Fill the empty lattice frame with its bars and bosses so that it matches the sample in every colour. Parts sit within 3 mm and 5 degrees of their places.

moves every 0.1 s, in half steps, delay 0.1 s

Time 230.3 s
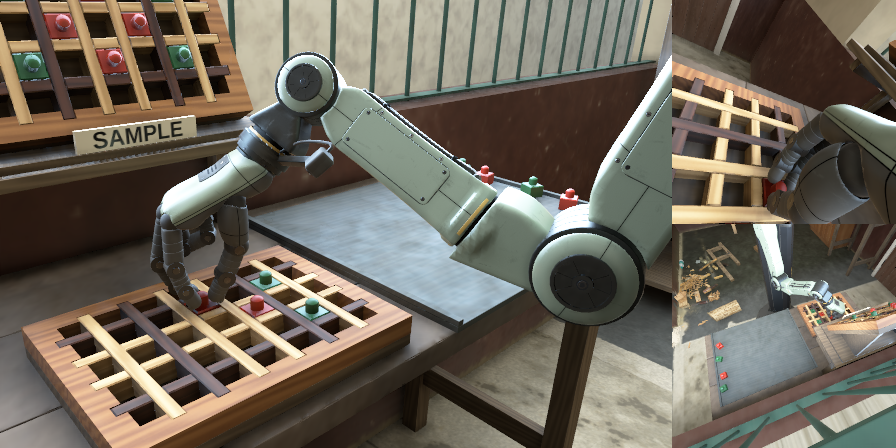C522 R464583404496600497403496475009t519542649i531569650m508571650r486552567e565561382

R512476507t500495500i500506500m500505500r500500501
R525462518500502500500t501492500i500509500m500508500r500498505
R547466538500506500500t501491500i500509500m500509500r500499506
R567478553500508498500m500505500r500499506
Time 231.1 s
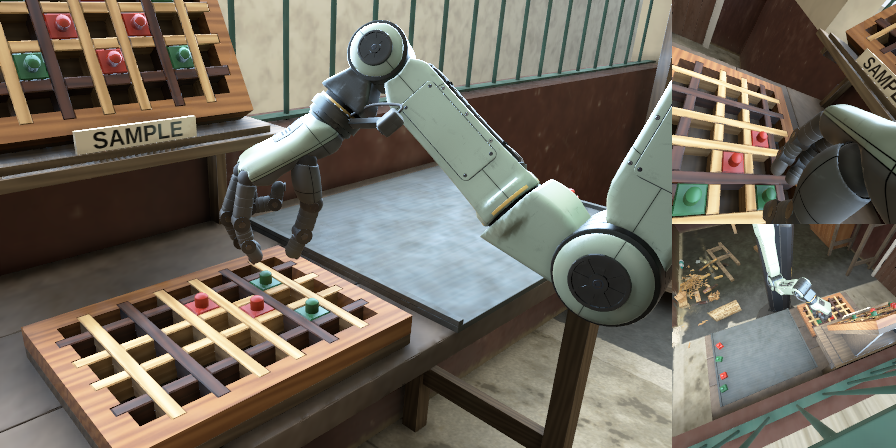C522 R488575422496600498402496483029t520532649i531580650m508581650r486549578e574563385

R578500565501510498500
R579502567501508498500m501500500
R577502567500508498500
R577502567499508496500
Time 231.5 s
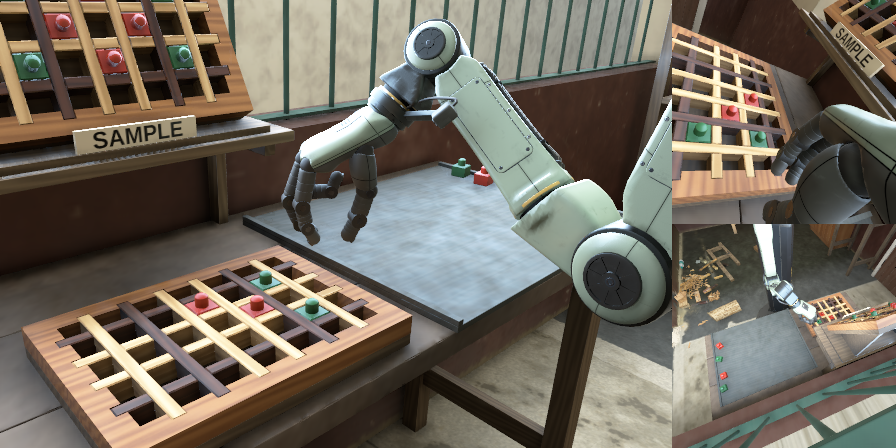C522 R505575437496600498401496490029t520532649i531580650m508581650r486549580e580564386

R576502565501508496500
R576500565501510498500
R579500567501510498500
R579500569501508498500
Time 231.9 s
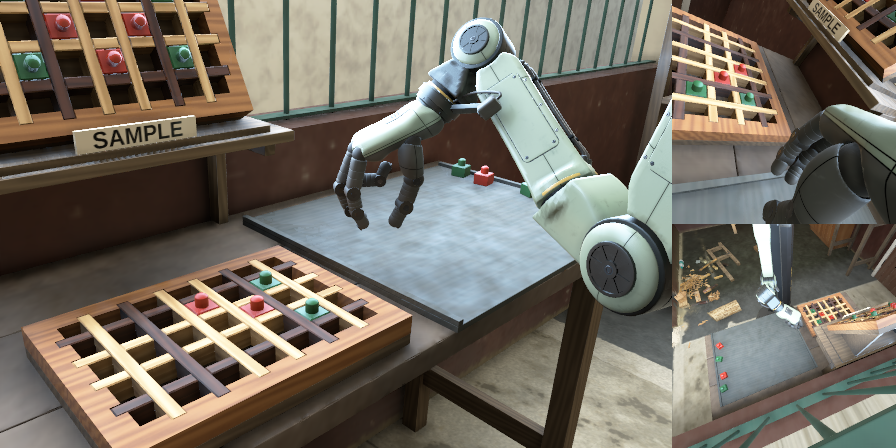C522 R523575451497600499400497497029t520532649i531580650m509581650r486549580e583563390

R577502567501508498500
R576502565501510496500
R578500565501510496500
R578500565501508498500
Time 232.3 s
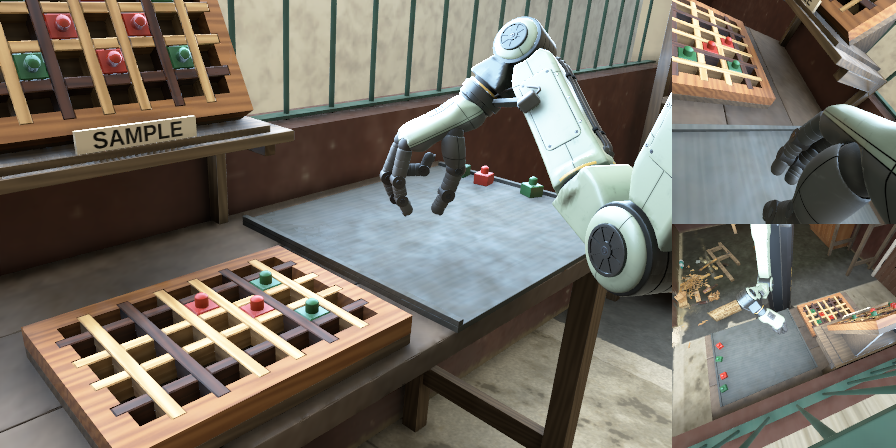C522 R540575466498600499400498504029t520532649i531580650m509581650r486549580e587562398

R578500565501508498500
R580500564501508498500
R580500562501510498500
R579500560500510498500
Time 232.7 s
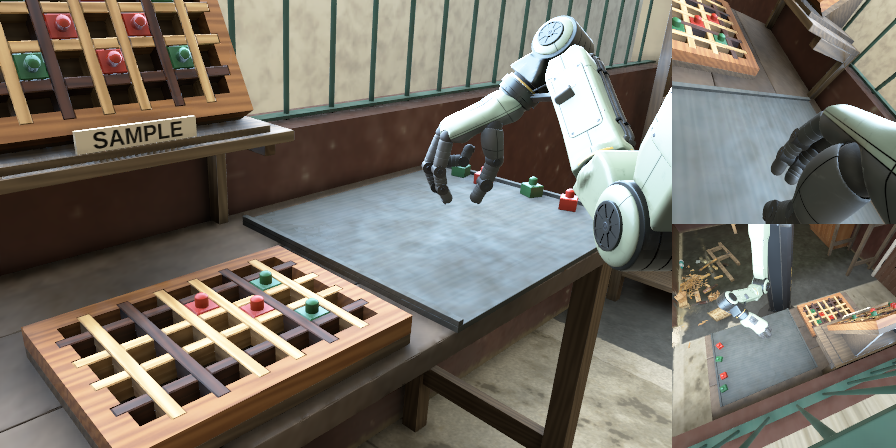C522 R558575480498600500401498511029t520532649i531580650m509581650r486549580e592559406

R581500560500508498500
R581500560501508498500
R583500557
R585500557501502498500
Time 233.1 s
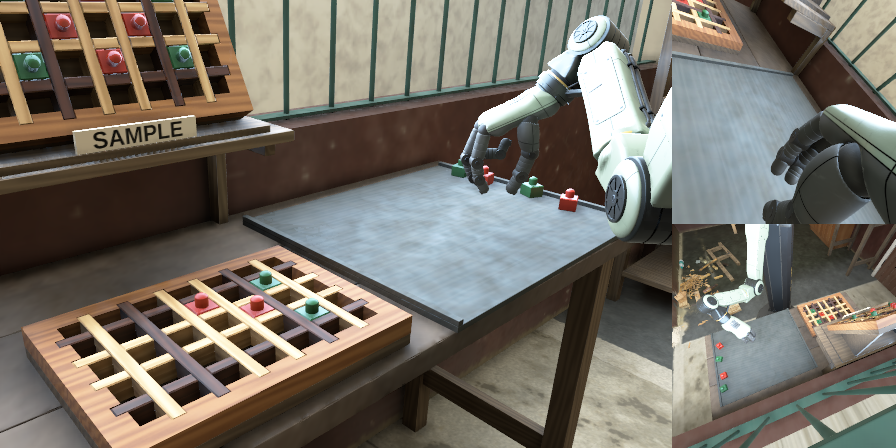C522 R576575493498600499401498516029t520532649i531580650m509581650r486549580e599554416

R584500555
R584500555
R586500553
R586500548
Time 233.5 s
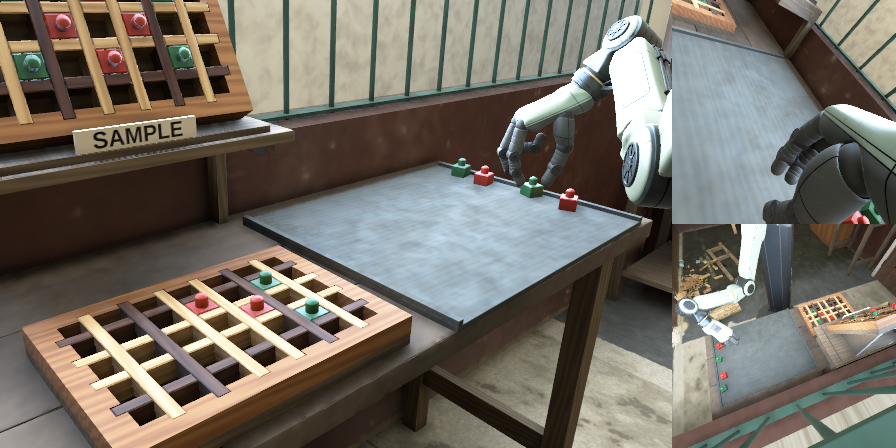C522 R596576506499600499401499516029t520532649i531580650m509581650r486549580e608546427

R584504547
R579508542
R559514530
R538518519
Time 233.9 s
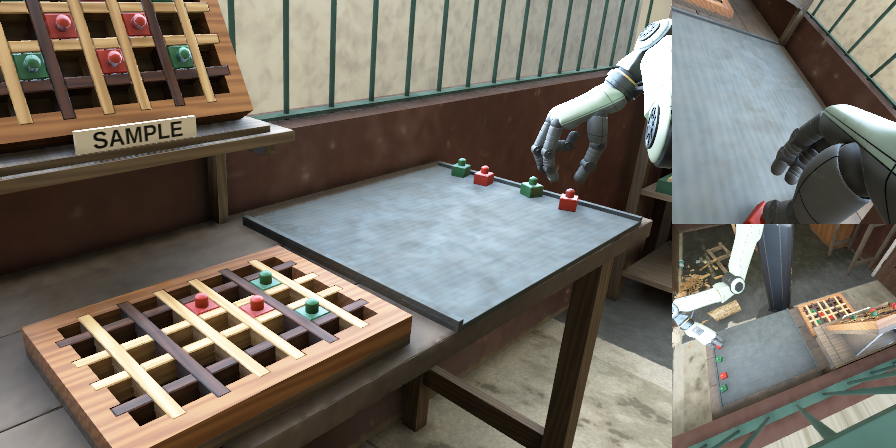C522 R612578514498600499401498516029t520532649i531580650m509581650r486549580e617537435

R517512508
hold
hold
R500500500
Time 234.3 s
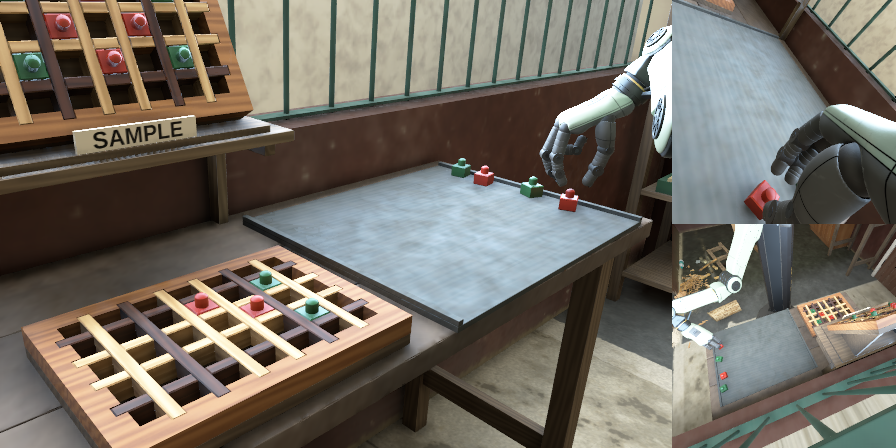C522 R615579516499600500401499516029t520532649i531580650m509581650r486549580e618536436

hold
R500508500t500504500i500495500m500496500
R500522500500500498500t500506500i500494500m500494500
R500528500i500493500
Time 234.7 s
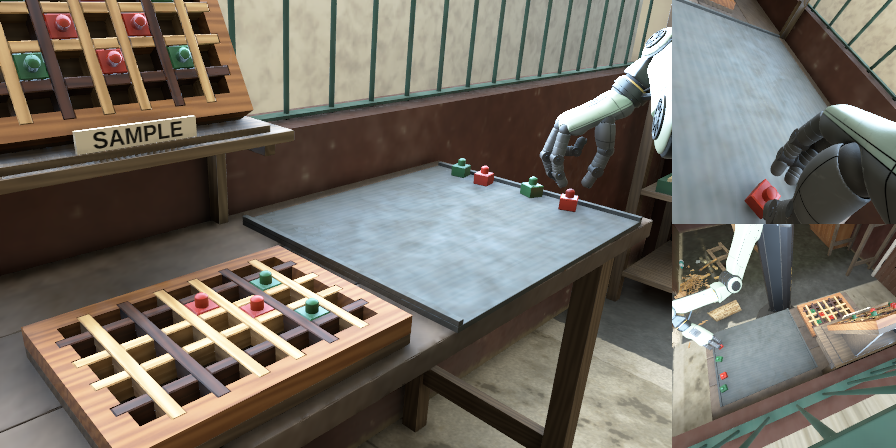C522 R615582516500600500401500516022t520535649i531576650m509577650r486549580e617536436

R500522500t500505500i500493500m500494500
R500514500t500505500i500493500m500494500
Ri500493500m500494500
Rt500505500i499493500m500494500
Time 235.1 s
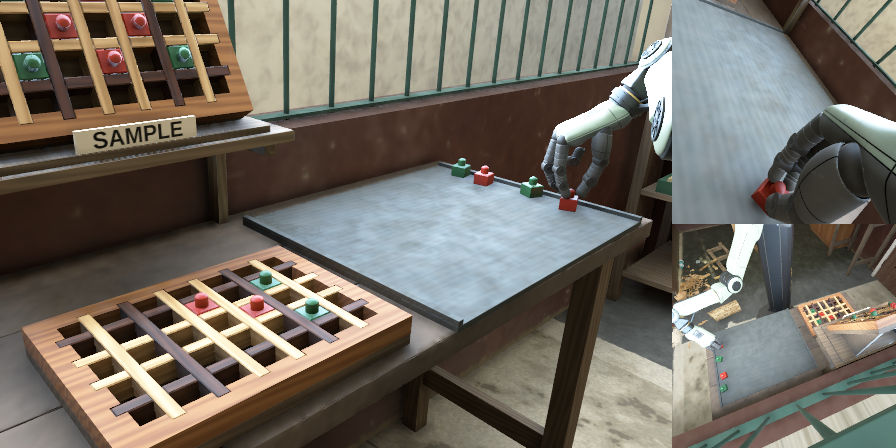C522 R615585516500600500401500516009t520541649i531568651m509570650r486549580e617537436

R500502500t500500499i499497499m500494499
Rt500504499i499497499m499498499r500500499
Rt501508497i499496498m499498498r500500497
Rt501512497i499495498m499498498r500500496
